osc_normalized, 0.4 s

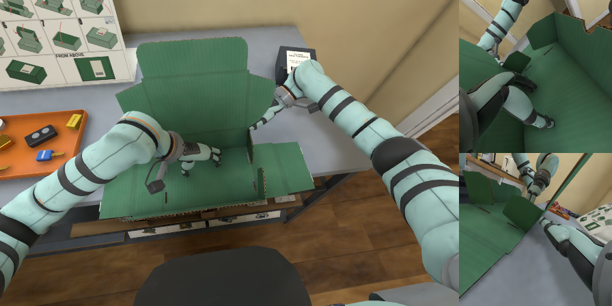R 485 -150 814, -40 22 -89, -1 97 24, 25, tips 45 87 62, 23 121 81, 3 129 85. L 391 16 834, 1 0 -100, -27 96 -1, 68, tips 12 1 104, 17 -80 105, 3 -79 104. Base. Head -8 50. Camera 159 -12 1302, 49 -9 -86, -14 -99 2

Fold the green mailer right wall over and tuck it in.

[-0.067, 0.000, 0.056, 0.000, 0.000, 0.000, 0.38, -0.006, -0.001, -0.001, 0.000, 0.000, 0.000, 0.000, 0.000, 0.000, 0.000, 0.000, 0.000, 0.000, 0.000, 0.000, -0.69, 0.000, 0.000, 0.000, 0.000, 0.000, 0.000, 0.000, 0.000, 0.000, 0.000, 0.000, 0.000, 0.000, 0.000]
